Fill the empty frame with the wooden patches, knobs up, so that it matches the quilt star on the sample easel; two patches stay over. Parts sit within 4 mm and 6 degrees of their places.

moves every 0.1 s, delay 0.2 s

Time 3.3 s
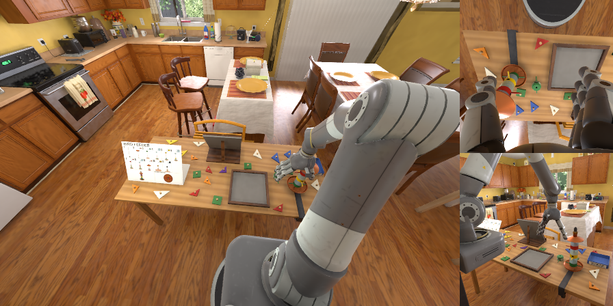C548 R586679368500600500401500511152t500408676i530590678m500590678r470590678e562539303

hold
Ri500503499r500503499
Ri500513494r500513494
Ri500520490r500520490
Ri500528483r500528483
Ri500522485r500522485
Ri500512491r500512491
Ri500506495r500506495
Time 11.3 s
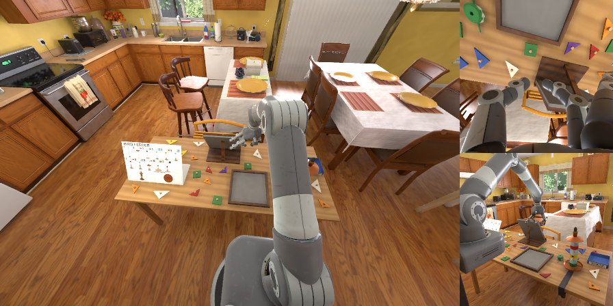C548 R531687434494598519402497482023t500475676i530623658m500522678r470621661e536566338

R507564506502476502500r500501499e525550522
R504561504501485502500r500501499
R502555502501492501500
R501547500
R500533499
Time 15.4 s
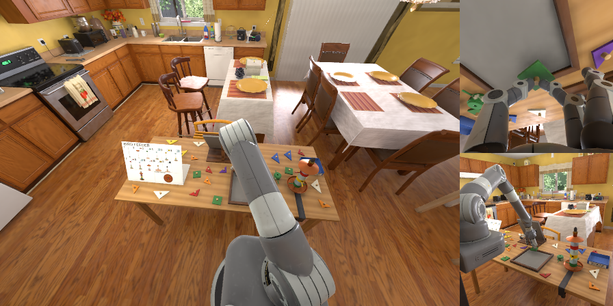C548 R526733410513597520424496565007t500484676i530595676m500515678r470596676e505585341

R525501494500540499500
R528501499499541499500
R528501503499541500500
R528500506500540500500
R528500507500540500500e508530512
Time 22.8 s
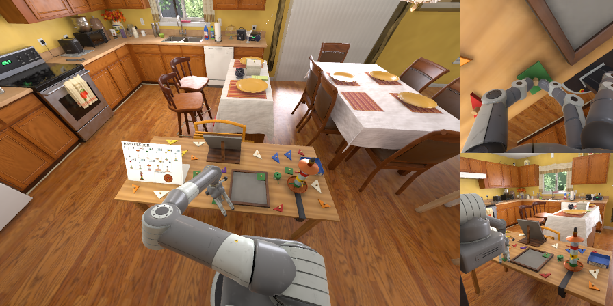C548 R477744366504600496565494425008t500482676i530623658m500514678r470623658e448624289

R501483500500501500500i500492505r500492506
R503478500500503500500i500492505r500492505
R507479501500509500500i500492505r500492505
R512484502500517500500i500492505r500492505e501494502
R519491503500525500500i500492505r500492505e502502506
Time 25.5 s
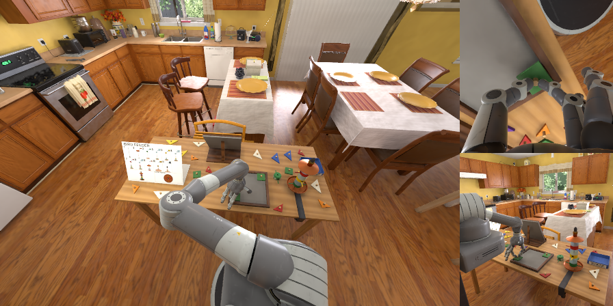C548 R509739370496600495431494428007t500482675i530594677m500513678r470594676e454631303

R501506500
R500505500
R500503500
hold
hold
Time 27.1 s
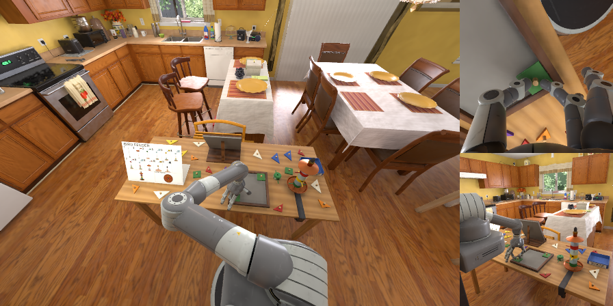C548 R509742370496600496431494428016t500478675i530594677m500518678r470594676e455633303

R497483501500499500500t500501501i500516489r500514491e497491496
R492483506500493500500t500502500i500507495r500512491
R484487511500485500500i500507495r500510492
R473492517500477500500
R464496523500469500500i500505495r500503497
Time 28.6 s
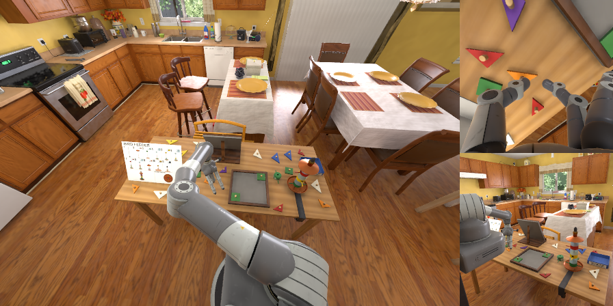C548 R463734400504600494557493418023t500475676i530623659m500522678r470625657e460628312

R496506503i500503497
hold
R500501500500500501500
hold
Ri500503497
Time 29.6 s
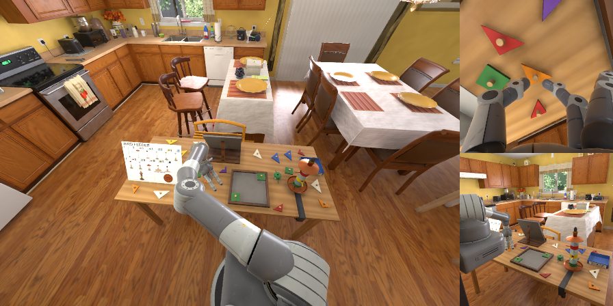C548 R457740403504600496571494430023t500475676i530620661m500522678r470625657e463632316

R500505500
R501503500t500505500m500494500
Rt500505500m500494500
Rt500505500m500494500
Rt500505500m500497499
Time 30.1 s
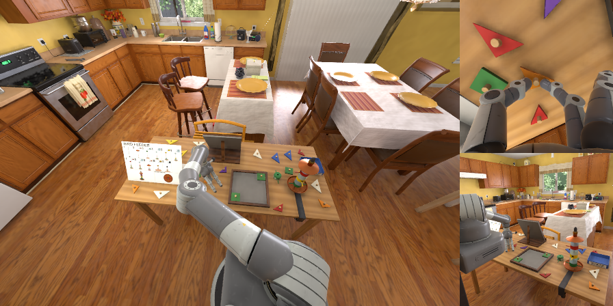C548 R457744404504600496571494430014t500480676i530619662m500517678r470625657e464635317

Rt500502499i500505495m500495497r500499501
Rt500506497i500503498m500488494r500496504
Rt500509495i500498501m500482492r500493506
R500498500i500494504r500492506
R500492500i500492506r500492506
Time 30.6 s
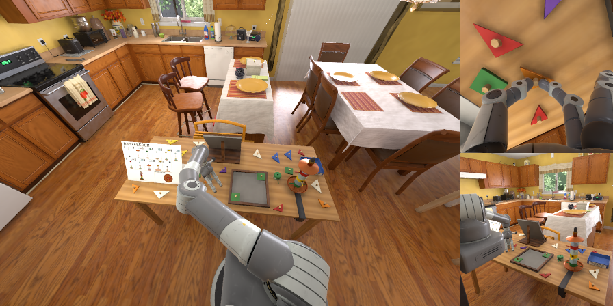C548 R457744404504600496571494430009t500482676i530619662m500514678r470624658e464635317

R501485499i500492505r500492506
R503479498500502500500t500510497i500492505m500485494r500492505
R510479495500506500500i500492505r500492505
R520481490500512499500i500492505r500492505
R532487484500519499500i500492505r500492505e490488485
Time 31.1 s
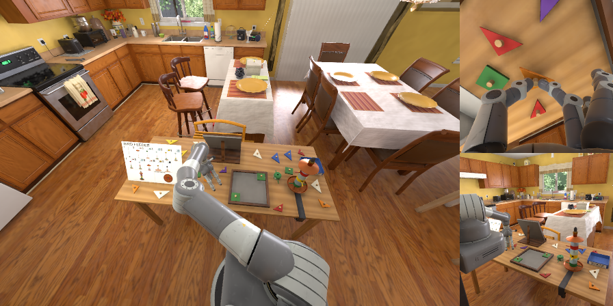C548 R459737403504600496570495428007t500482675i530608669m500513678r470610668e462631315

R544494478500525500500i500493504r500492505e491491487
R553499474499530500500r500491504e494494491
R557500473499532500500e496495494
R558499472499533499500e497497496
R558500471499533499500e499500499
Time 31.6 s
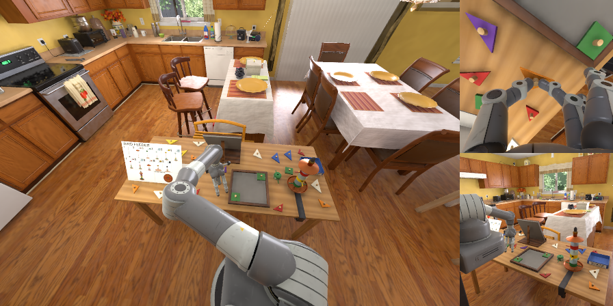C548 R481733392501600495532495405007t500483676i530598675m500513678r470597675e457624308

R557500472499533499500e501501503
R556501473499532500500e504501508
R549501476499528500500e506503510
R539502481499522499500
R527503487499515499500
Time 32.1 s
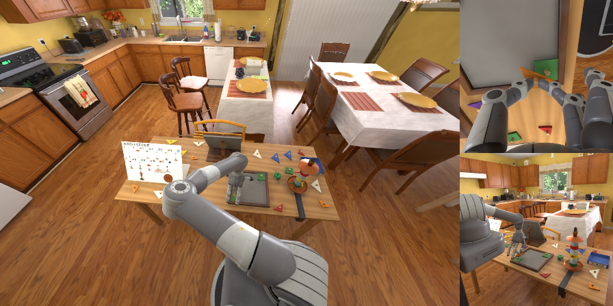C548 R512733376498600495470494405007t500483676i530598675m500513678r470595676e457623309

R514503493500508500500
R506502497500503499500
hold
hold
hold
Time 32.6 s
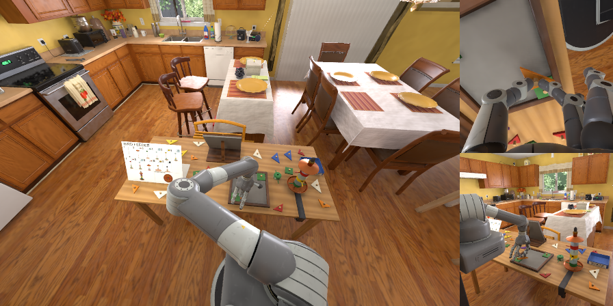C548 R522734371497600495451494413007t500483676i530598675m500513678r470595676e459625312

hold
R500506500500501500500
R500512500
R501512500500501500500
R501509499
R500507499
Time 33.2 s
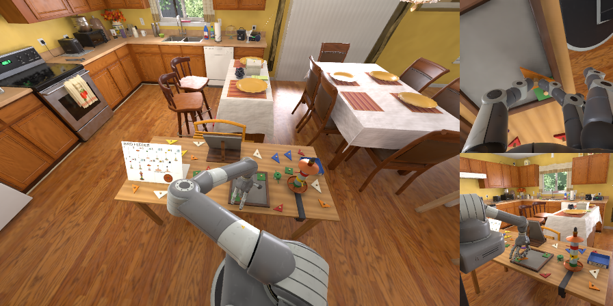C548 R522737371498600495451494413007t500483676i530598675m500513678r470595676e459627312

R500507500
R500506500
R500505500
hold
hold
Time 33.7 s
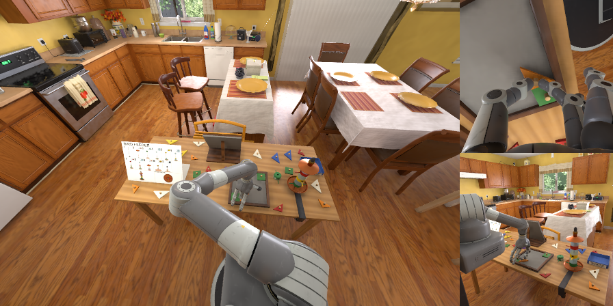C548 R522741371498600495450494413007t500483676i530598675m500513678r470595676e460629312

Rt500507497i500499500m500488496
Rt500502499m500496499
Rt500499500i500501500m500501500
Rt500498500i500501500m500502500
Rt500497500m500503499
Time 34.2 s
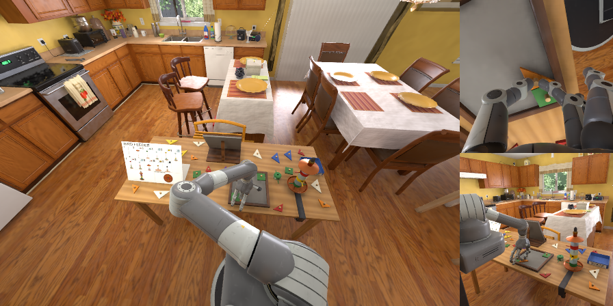C548 R522742371498600495450495413008t500483676i530597676m500514678r470595676e460630312

Rt500496500m500503499
Rt500496500i500501499m500503500r500502499
hold
Rt500495500i500506497m500504500r500507497
R500495500t500495500i500516491r500517491
R500490500t500495500i500516490r500520488
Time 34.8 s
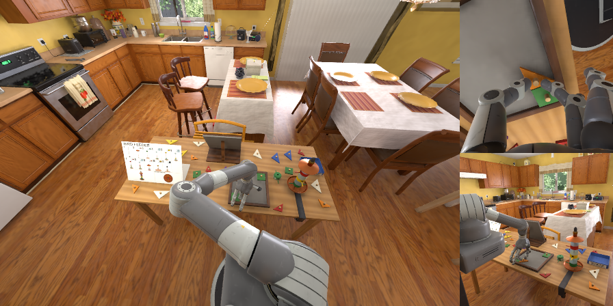C548 R522742371498600495450494413017t500478675i530599675m500519678r470596675e460630312

R501484502500498501500t500499500i500516488r500518488
R501482507500495501500t500501500r500513491e501489505
R502485518500488501500t500502500i500509492r500508494
R504490530500480501500i500508493r500504497
R508494544501471502500
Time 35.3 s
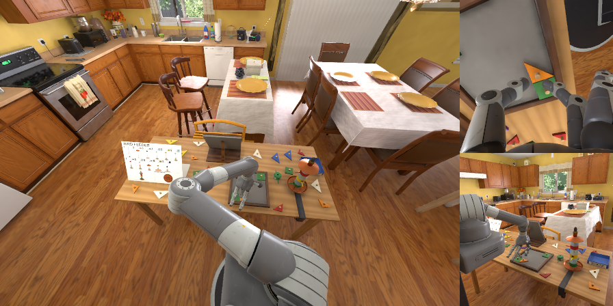C548 R522735374497600495456494410024t500474675i530616665m500522678r470622659e460625313

R511499553501464503500i500507494r500501499
R514500557500461503500i500507494r500502498e538501540
R517500557501460503500i500503497e542504539
R522500555501460503500i500504496e548503539
R527500554500460503500r500503497e554505536
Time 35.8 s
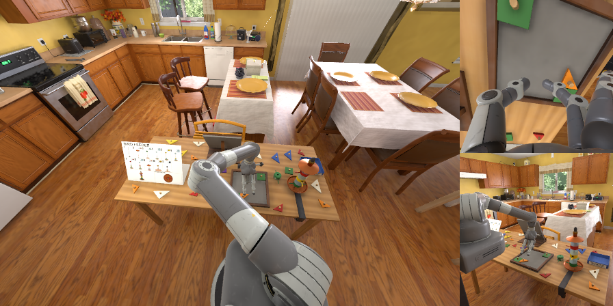C548 R527733400496600492518493402023t500475675i530622659m500522678r470623659e475623330

R531500548500461503500e556508532
R533500542500464503500e557512528
R536500535499466503500
R538501528499468503500
R540500523499469502500
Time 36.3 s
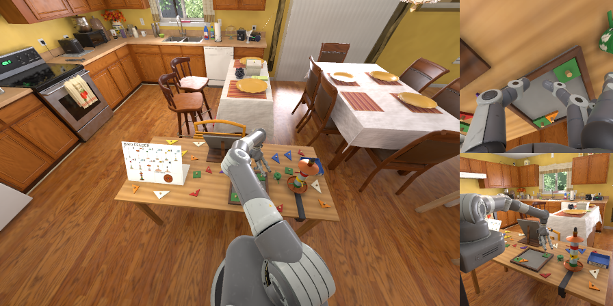C548 R544732426498599488580494440023t500475675i530625657m500522678r470622659e505626349

R542501516499469501500
R543501512499469502500
R547501507498467501500
R555500503498463500500
R559500497498460500500
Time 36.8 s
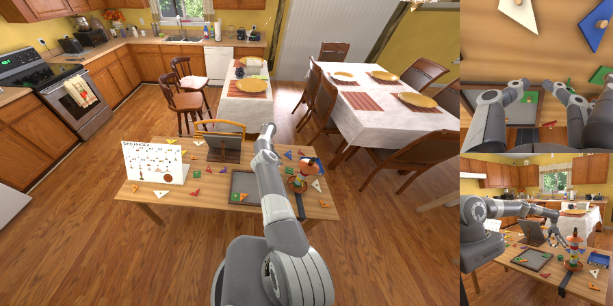C548 R564732436503599484600495492023t500475675i530625657m500522678r470622659e538636355

R559500492498460500500
R556500488498460499500
R554502484497460498500
R548504482498464498500
R538508484499472498500
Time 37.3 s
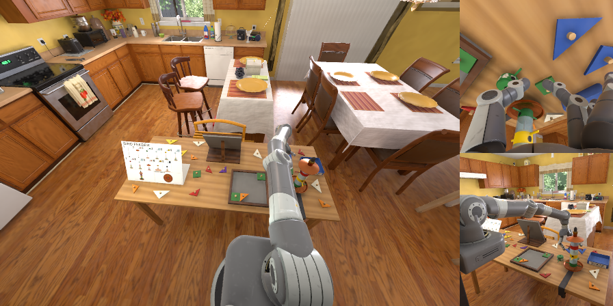C548 R599732432516598487573497568023t500475675i530625657m500522678r470622659e551635355

R525510488499480498500
R514509493500489498500
R505506497500496498500
R500503499500499499500
hold
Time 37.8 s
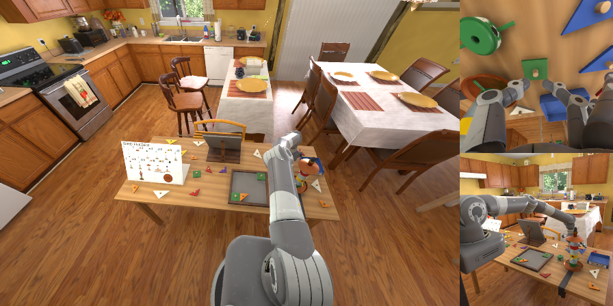C548 R615737426522597493540497592023t500475675i530625657m500522678r470622659e550629355

R500499500
hold
hold
R500507500
R500513500
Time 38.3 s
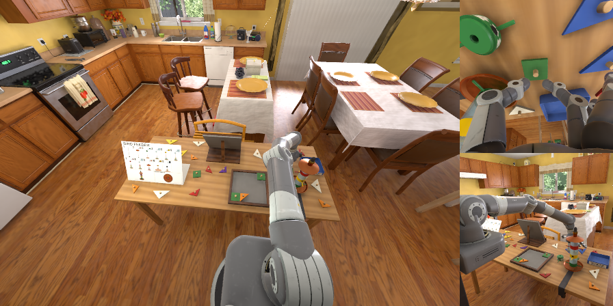C548 R615737426523597493540497592023t500475675i530625657m500522678r470622659e550629356

R500514500
R500511500t500503500m500496500r500502498
R500507499t500504500
R500504500m500496500
Rt500504500m500496500r500503497
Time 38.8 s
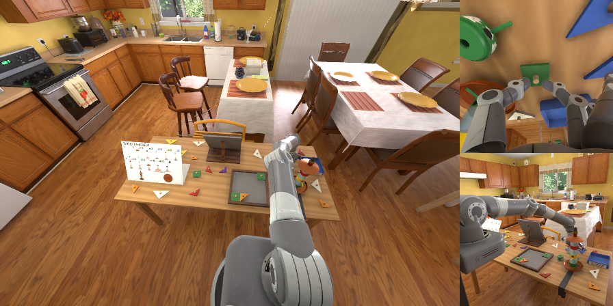C548 R615743426523597493540497592020t500477675i530625657m500520678r470622660e552633355

Rt500504500m500496500
Rm500496500
Rt500504500m500496500
Rt500499500m500499500
Rt500503499i500497503m500494497r500502498
R500499500t500507497i500493506m500488494r500498501
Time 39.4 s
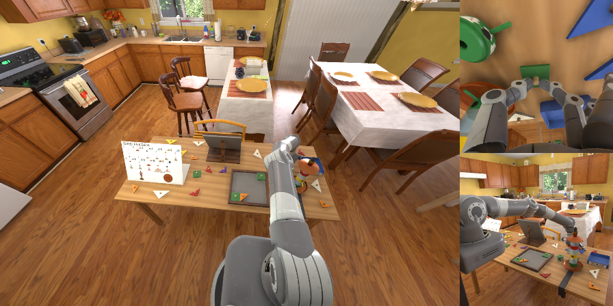C548 R615743426523597493540497592010t500482676i530625657m500515678r470621660e552634355

R500493500t500510496i500493506m500485493r500494504
R500485500i500492506m500487495r500493505
R498475500t500506498i500492506m500496499r500496503
R495468499t500503499i500492506m500497499r500499501
R485466495500499500500t500498502i500510492m500504504r500517487
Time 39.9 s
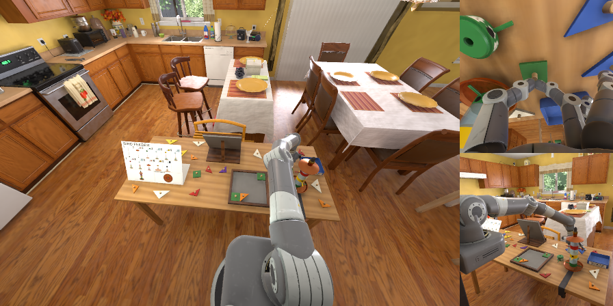C548 R615740426523597493540497592000t500486674i530618663m500506674r470611668e551631355

R481474493t500500502m500502504
R488488496t500501502i500511491m500501503
Rt500503501m500498501
Rt500504500
Rt500501499m500498499
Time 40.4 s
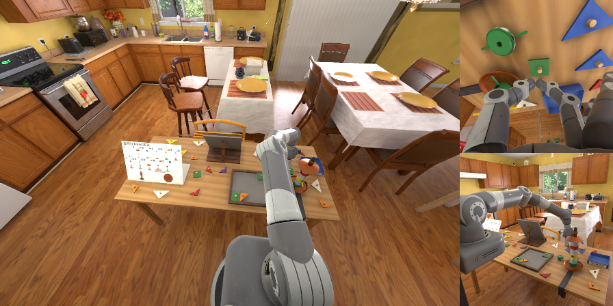C548 R609726424523597494539496592000t500486676i530624658m500509678r470622660e541616356

Rt500505498i500497502m500491496r500501499
Rt500506497i500496504m500490495r500500499
R502502500t500500499i500498502m500498498r500501499
R503504500t500492500i500501499m500509500r500504496
R506508501t500488500i500503497m500515500r500503497
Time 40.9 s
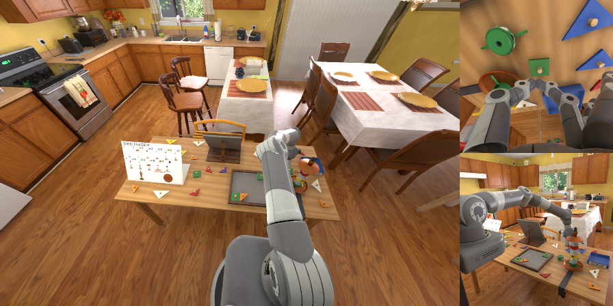C548 R609727424523597494539497592000t500488675i530622659m500507678r470620661e541617356

R509511502r500505496
R510516502
R508518502
R506516501r500504496
R503511501
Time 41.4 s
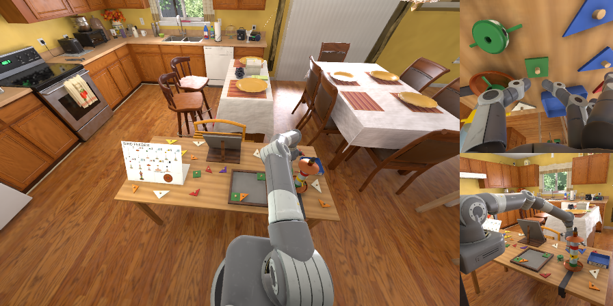C548 R613733425523597493539497592021t500477675i530625657m500521678r470622660e546622356

Rr500503497
Rr500504496
R500499501
hold
Rr500503497
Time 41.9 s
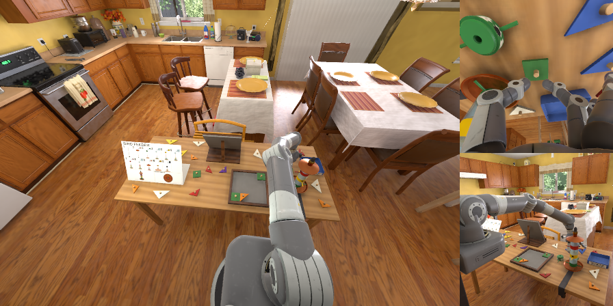C548 R614737425523597494539497592023t500476675i530625657m500522678r470622660e549627356

R500502500
R500508500
R500513500
R501513500r500503497
R500510500t500504500m500496500r500504496
R500507500r500504496
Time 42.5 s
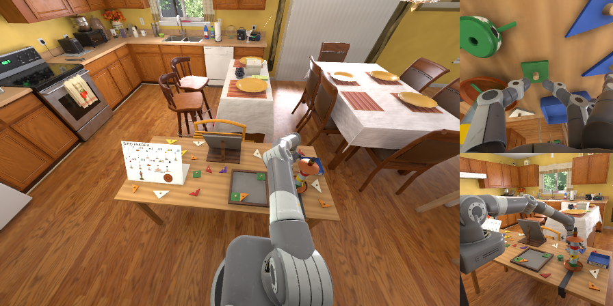C548 R614740425523597493539497592023t500476675i530625657m500522678r470621660e550630355

R500504500m500496500
Rt500504500m500496500
Rt500504500m500496500
Rm500496500
R500500500t500504500m500496500
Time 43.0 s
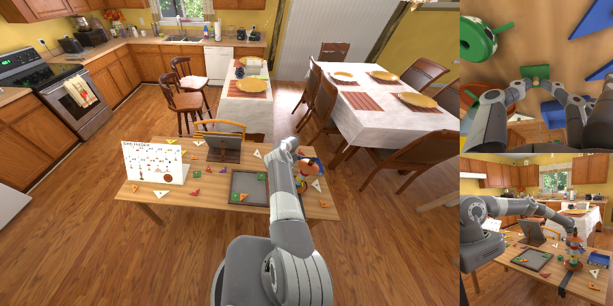C548 R614743425523597494539497592014t500480675i530625657m500518678r470620661e551632355

Rt500501500m500499500
Rt500504498i500497503m500493497r500503498
R500498500t500507497i500493506m500487494r500499501
R500492500t500509496i500493506m500485493r500494505
R500483500t500510496i500492506m500485494r500491507
R498473499i500492506r500491507
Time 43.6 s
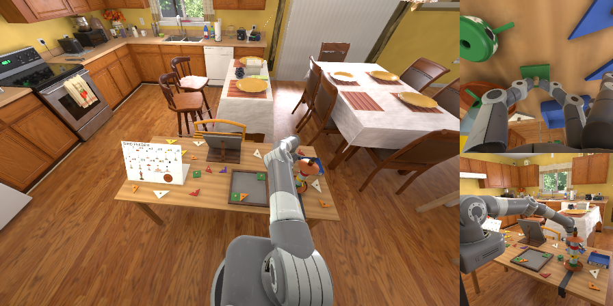C548 R614743425523597494539497592007t500483675i530621660m500514677r470621661e551632355

R493467498i500492506r500493505
R483467495500499500500t500508497i500492505r500495503
R471472489499498500500t500506498i500492505m500492497r500497502e465467499
R462482483499498500500t500500502i500514489m500502503r500516487e457470496
R474493487i500517487
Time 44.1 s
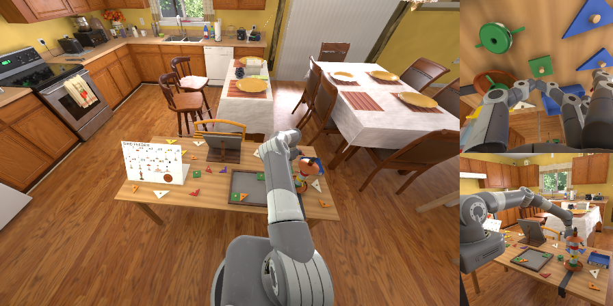C548 R609727424523597495538496593000t500488674i530609669m500507675r470608670e544618356

Rt500501502m500500503r500513489
Rt500503501m500498501
Rt500502500m500499500
Rt500505498i500499501m500492497r500499501
Rt500507497i500496504m500489495r500495504
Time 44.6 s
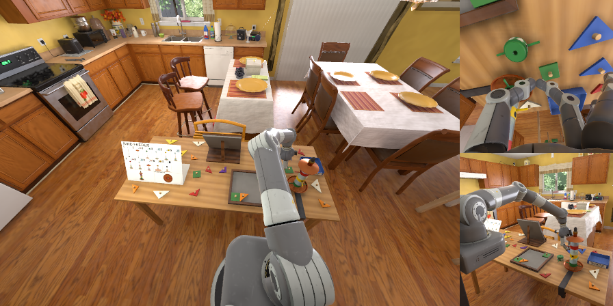C548 R601724420523597495536496593000t500487676i530624657m500508679r470624657e532610355

R503501500500498500500t500503498i500497503m500494497r500496503
R504502500501495501500t500495499i500500501m500505499r500500501
R506504506501487503500t500488500i500503498m500514500r500504497
R509505515502477505500t500488500m500514500
R509507525502468507500
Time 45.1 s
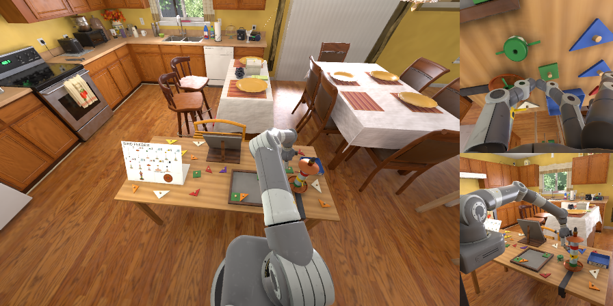C548 R602725420522597496531496595000t500486675i530623659m500509677r470622659e533609355

R507508531501461508500
R513509522500459509500
R522509508499460509500
R525512494499464508500
R521516487499470507500e534516492
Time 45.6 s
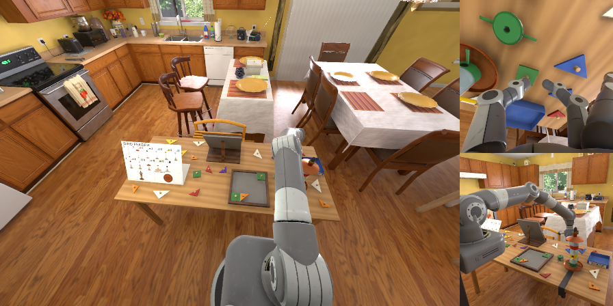C548 R608729432507600506465496594023t500476676i530624657m500522678r470624657e554612354

R513516489499481504500
R506513494499491502500
R502507497499496501500
R501502499500499500500
hold
